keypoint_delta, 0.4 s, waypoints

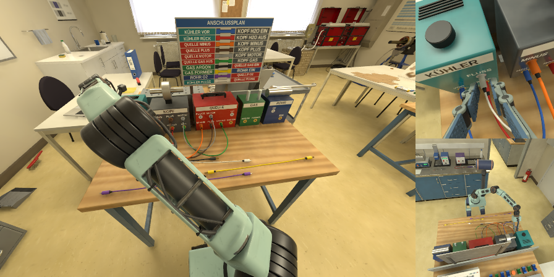R -385 404 605, -9 82 57, 99 1 14, 24. Base. Head -9 41. Camera 546, 0 66 75, 100 0 0

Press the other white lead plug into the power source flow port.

R560480465526502508526502492 B500500500 E501500
